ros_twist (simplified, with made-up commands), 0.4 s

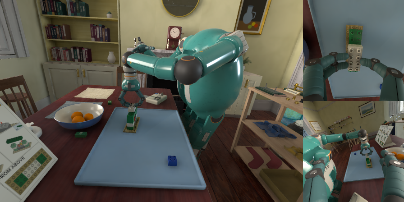R 353 -216 373, 8 99 -11, 95 -11 -28, 126, tips 0 -75 146, 12 74 147, -12 74 147. L 464 150 118, -4 1 -100, -96 27 4, 25, tips 0 23 130, 12 -18 131, -12 -18 131. Base. Camera 526 843 427, -22 -90 -37, -98 21 5

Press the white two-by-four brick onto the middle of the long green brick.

right_twist: {linear: {x: 0.000, y: 0.000, z: 0.000}, angular: {x: 0.00, y: 0.00, z: 0.00}}
right_gripper: {position: 0.126}
right_thumb: {thumb_x: 0.000, thumb_y: 0.000, thumb_z: 0.000}
right_index: {index_x: 0.000, index_y: 0.000, index_z: 0.000}
right_middle: {middle_x: 0.000, middle_y: 0.000, middle_z: 0.000}
left_twist: {linear: {x: -0.004, y: -0.004, z: -0.004}, angular: {x: -0.02, y: -0.09, z: -0.02}}
left_gripper: {position: 0.010}
left_thumb: {thumb_x: 0.000, thumb_y: 0.000, thumb_z: 0.000}
left_index: {index_x: 0.000, index_y: 0.000, index_z: 0.000}
left_middle: {middle_x: 0.000, middle_y: 0.000, middle_z: 0.000}
cmd_vel: {linear: {x: 0.000, y: 0.000}, angular: {z: 0.000}}
